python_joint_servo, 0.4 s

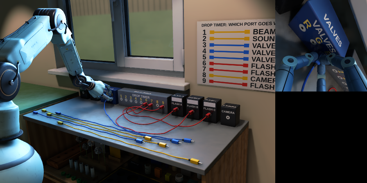R joints -23 50 90 52 -30 26, 670 212 53, 79 -4 -61, 25 -88 40, 9, tips 0 -16 147, 5 2 140, -15 9 147. Torso joints 236. Base. Camera -403 -844 484, 76 60 -27, 61 -79 -6
arm.servo_j([-0.407, 0.871, 1.573, 0.900, -0.520, 0.455])
arm.gripper.move(0.009)
arm.move_thumb(0.000, -0.016, 0.147)
arm.move_index(0.005, 0.002, 0.140)
arm.move_middle(-0.015, 0.009, 0.147)
torso.move(0.236)
base.move(0.000, 0.000, 0.000)

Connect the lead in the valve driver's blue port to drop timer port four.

arm.servo_j([-0.399, 0.743, 1.758, 0.917, -0.588, 0.511])
arm.gripper.move(0.025)
arm.move_thumb(0.000, -0.021, 0.146)
arm.move_index(0.016, 0.009, 0.146)
arm.move_middle(-0.019, 0.011, 0.146)
